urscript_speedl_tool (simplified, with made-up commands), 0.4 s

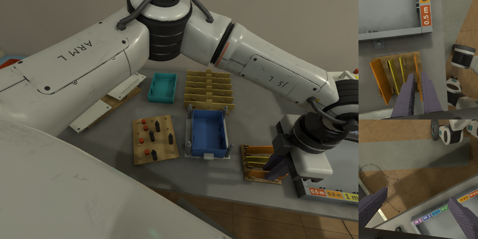R 497 277 -51, 0 100 0, -69 0 72, 128. L 244 439 167, 0 100 0, -12 -1 -99, 14. Base. Head 29 52. Camera 495, 0 78 62, 100 0 0

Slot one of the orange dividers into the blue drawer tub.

right: speedl(in_tool([0.000, 0.000, 0.000, 0.00, 0.00, 0.00]), a=5)
right: rq_move(0)
left: speedl(in_tool([0.000, 0.000, 0.016, 0.00, 0.00, 0.00]), a=5)
left: rq_move(227)
set_base([0.000, 0.000, 0.000])
set_head([0.00, 0.00])
